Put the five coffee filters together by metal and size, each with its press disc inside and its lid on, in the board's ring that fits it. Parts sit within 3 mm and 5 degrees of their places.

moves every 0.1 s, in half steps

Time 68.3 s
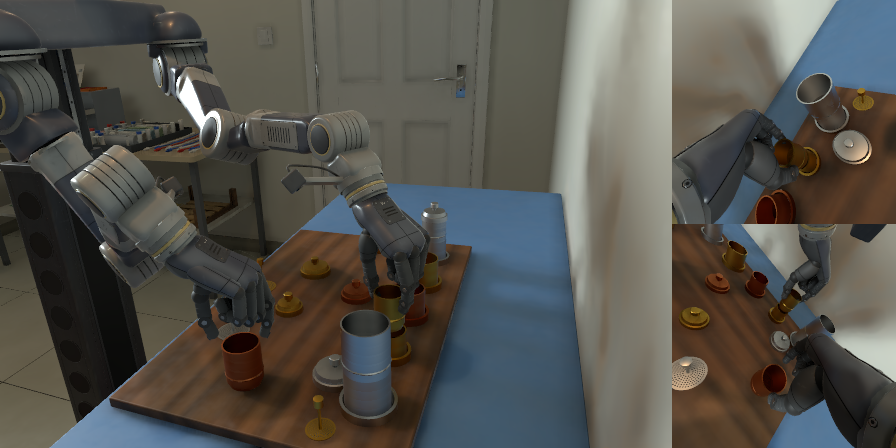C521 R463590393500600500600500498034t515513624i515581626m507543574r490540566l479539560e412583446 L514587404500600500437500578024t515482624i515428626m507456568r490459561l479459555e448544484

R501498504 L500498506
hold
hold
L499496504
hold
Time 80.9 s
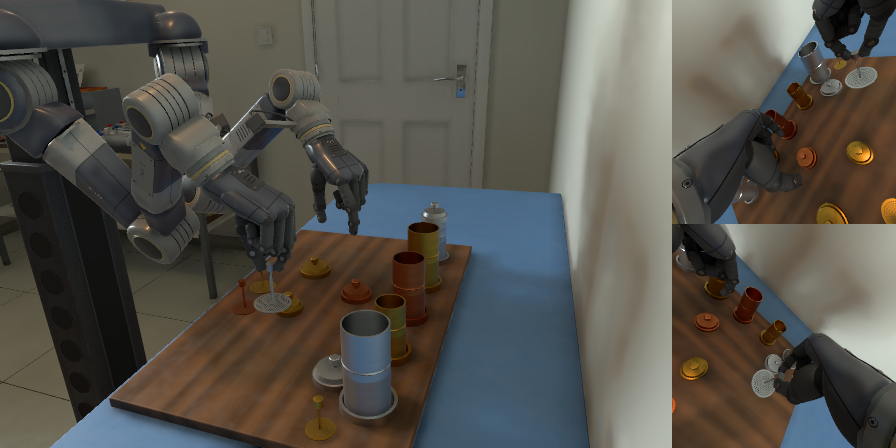C521 R476571404499600500598501481001t515535624i516559625m506544568r490541560l479540555e424574451 L494576449500600500437500578044t515494624i515413625m507457574r490460566l479461559e429575499

R571456440 L396524484500512500500
R574458438 L398526484502512501500
R574462437 L398528484501514503500
R574470437 L400532483499514502500
R571478440 L406538485500512500500
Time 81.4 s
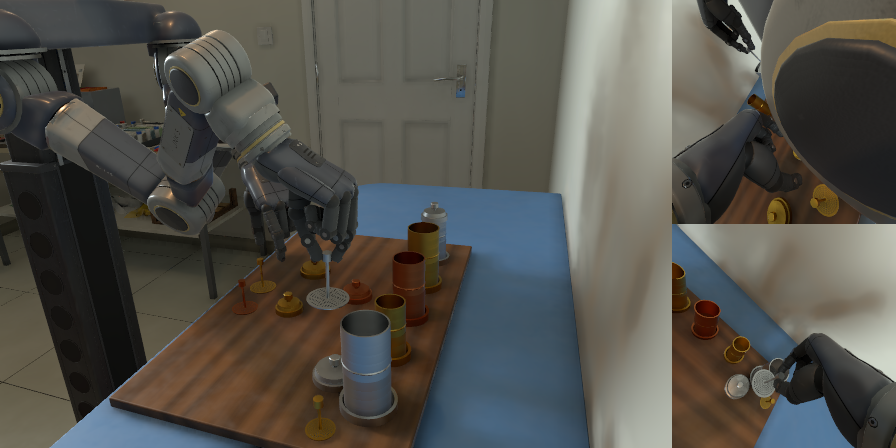C521 R496560385499600500598501481001t515535624i516559625m506544568r490541560l479540555e439557438 L465584444500600500448500585044t515494624i515413625m507457574r490460566l479461559e416584510

R555500457 L430540489500508500500
R533520477 L460536495499504502500
R515520493 L481522500
L495506502500502500500
hold
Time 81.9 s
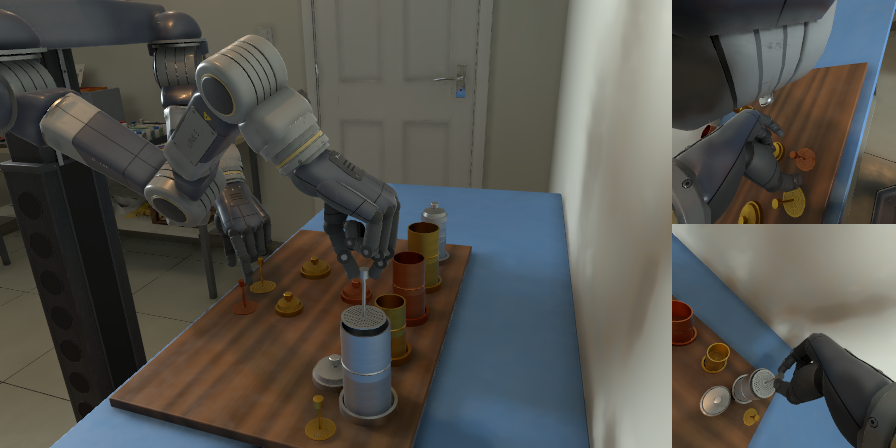C521 R504562378500600500598500481001t515535624i516559625m506544568r490541560l479540555e441552432 L455591442500600500451500587044t515494624i515413625m507457574r490460566l479461559e413587517

hold
hold
hold
hold
R499498504
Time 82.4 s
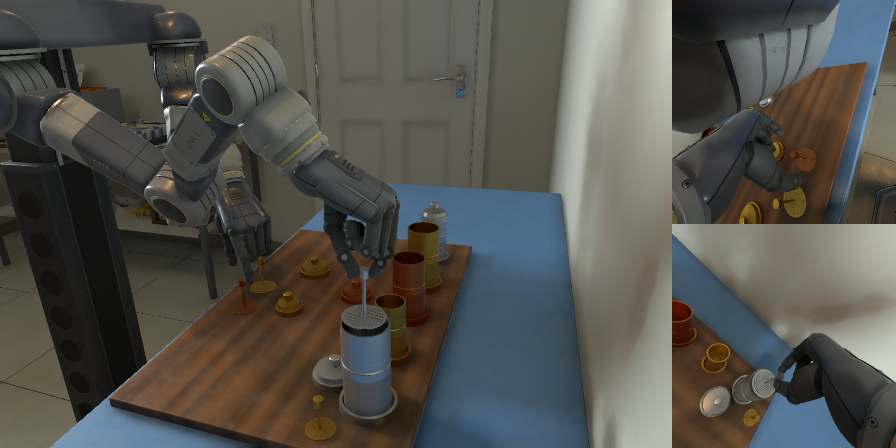C521 R504562378500600500598500481001t515535624i516559625m506544568r490541560l479540555e441553433 L455591442500600500452500588044t515494624i515413625m507457574r490460566l479461559e413587517

R501496504
hold
Rt501503500
hold
hold
